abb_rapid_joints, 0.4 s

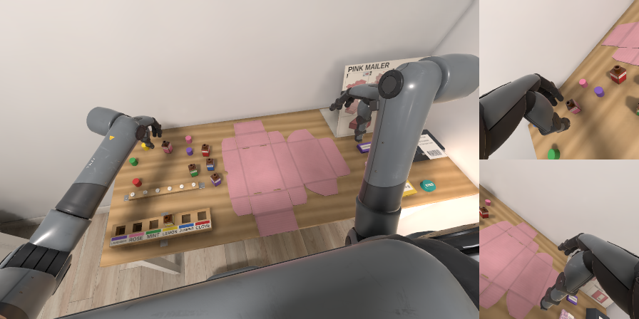R joints 6 15 24 138 25 -111 -3, 436 -382 320, 0 0 -100, 100 0 0, 96, tips 17 -13 122, 29 106 123, 6 107 125, -18 107 121. L joints 26 30 -26 88 32 -61 11, 654 196 130, -1 -1 -100, -94 34 0, 37, tips 17 -20 124, 26 -74 125, 6 -74 125, -13 -41 67. Torso joints 769. Base. Camera 119 -15 712, 54 -12 -83, -21 -98 0
T_ROB_R: MoveAbsJ [6.3,15.4,23.5,138.2,25.2,-111.1,-2.5], vmax, fine, tool0;
T_ROB_R: g_MoveTo 96.0;
T_ROB_R: Set_thumb [16.9,-12.7,121.9];
T_ROB_R: Set_index [29.1,106.0,123.5];
T_ROB_R: Set_middle [5.6,107.0,124.6];
T_ROB_R: Set_ring [-18.0,106.8,121.1];
T_ROB_L: MoveAbsJ [25.8,30.2,-26.3,87.9,32.3,-61.3,10.9], vmax, fine, tool0;
T_ROB_L: g_MoveTo 37.3;
T_ROB_L: Set_thumb [16.9,-20.0,123.6];
T_ROB_L: Set_index [26.0,-73.9,124.6];
T_ROB_L: Set_middle [5.6,-73.8,124.8];
T_ROB_L: Set_ring [-13.1,-40.5,66.7];
Set_torso [769.5];
Set_base [0.0,0.0,0.0];

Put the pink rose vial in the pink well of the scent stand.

T_ROB_R: MoveAbsJ [6.2,15.4,23.6,138.3,25.3,-111.2,-2.5], vmax, fine, tool0;
T_ROB_L: MoveAbsJ [34.7,26.4,-28.7,68.6,37.9,-52.4,1.6], vmax, fine, tool0;
T_ROB_L: g_MoveTo 37.8;
T_ROB_L: Set_thumb [17.0,-19.8,123.6];
T_ROB_L: Set_index [25.7,-73.9,124.6];
T_ROB_L: Set_ring [-13.3,-40.0,65.9];
